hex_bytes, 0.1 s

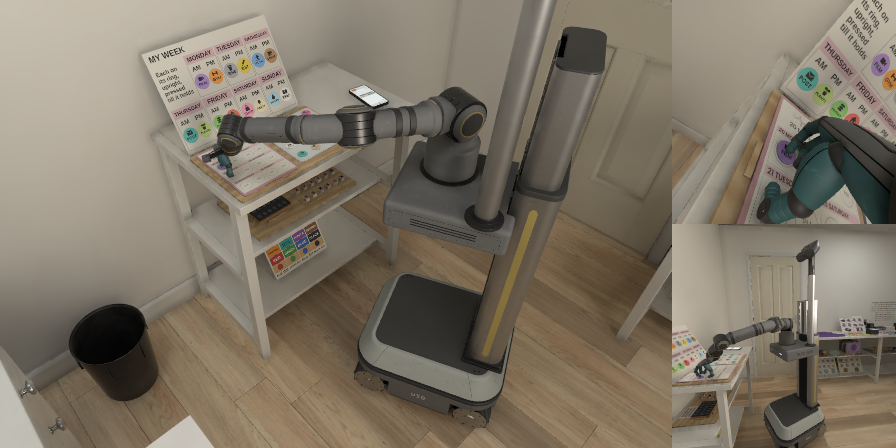R -317 859 1142, 0 100 0, -47 0 88, 25, tips 13 13 91, 13 65 92, 5 37 61. Base. Camera 877, -1 68 73, 100 1 0

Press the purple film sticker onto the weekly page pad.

800800800800800800AEE800800800800800800800800800800800800
